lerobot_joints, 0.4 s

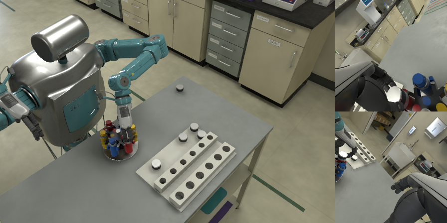R joints 144 77 -59 132 115 -115 60, 299 -314 322, 0 0 -100, 100 -1 0, 96, tips 15 -12 123, 21 106 124, 4 106 125. L joints 120 18 -93 110 75 -66 60, 477 -45 141, 1 1 -100, -78 62 0, 32, tips 16 -23 124, 22 -69 125, 4 -70 125. Torso joints 209. Base. Camera 1035 -568 1016, -40 59 -70, 83 56 1
{"right_j1.pos": 143.8, "right_j2.pos": 77.4, "right_j3.pos": -59.0, "right_j4.pos": 131.6, "right_j5.pos": 115.4, "right_j6.pos": -115.1, "right_j7.pos": 60.4, "right_grip.pos": 100, "right_thumb_x.pos": 15.0, "right_thumb_y.pos": -12.1, "right_thumb_z.pos": 123.1, "right_index_x.pos": 21.2, "right_index_y.pos": 105.7, "right_index_z.pos": 124.2, "right_middle_x.pos": 4.0, "right_middle_y.pos": 106.3, "right_middle_z.pos": 125.3, "left_j1.pos": 120.3, "left_j2.pos": 18.3, "left_j3.pos": -93.3, "left_j4.pos": 110.1, "left_j5.pos": 74.7, "left_j6.pos": -66.0, "left_j7.pos": 60.0, "left_grip.pos": 33, "left_thumb_x.pos": 15.5, "left_thumb_y.pos": -22.6, "left_thumb_z.pos": 124.2, "left_index_x.pos": 21.6, "left_index_y.pos": -69.4, "left_index_z.pos": 125.5, "left_middle_x.pos": 3.8, "left_middle_y.pos": -70.0, "left_middle_z.pos": 124.5, "t1.pos": 208.9, "forward.pos": 0.0, "left.pos": 0.0, "turn_left.pos": 0.0}

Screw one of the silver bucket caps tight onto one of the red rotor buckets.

{"right_j1.pos": 143.9, "right_j2.pos": 77.3, "right_j3.pos": -59.0, "right_j4.pos": 131.4, "right_j5.pos": 115.4, "right_j6.pos": -115.2, "right_j7.pos": 60.4, "right_grip.pos": 100, "right_thumb_x.pos": 15.0, "right_thumb_y.pos": -12.0, "right_thumb_z.pos": 123.1, "right_index_x.pos": 21.2, "right_index_y.pos": 105.6, "right_index_z.pos": 124.3, "right_middle_x.pos": 4.0, "right_middle_y.pos": 106.3, "right_middle_z.pos": 125.3, "left_j1.pos": 111.0, "left_j2.pos": 21.2, "left_j3.pos": -85.8, "left_j4.pos": 97.1, "left_j5.pos": 102.1, "left_j6.pos": -59.1, "left_j7.pos": -6.6, "left_grip.pos": 18, "left_thumb_x.pos": 15.6, "left_thumb_y.pos": -40.4, "left_thumb_z.pos": 120.2, "left_index_x.pos": 20.7, "left_index_y.pos": -57.1, "left_index_z.pos": 122.6, "left_middle_x.pos": 4.3, "left_middle_y.pos": -65.7, "left_middle_z.pos": 123.5, "t1.pos": 208.5, "forward.pos": 0.0, "left.pos": -0.1, "turn_left.pos": 0.0}
